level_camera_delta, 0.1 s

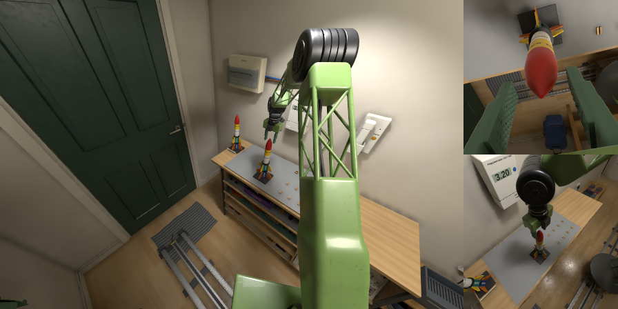R 252 573 853, -1 100 -1, 74 0 -67, 53. Base. Camera 931, 0 63 78, 100 0 0

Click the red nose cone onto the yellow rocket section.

R500464493500500500540
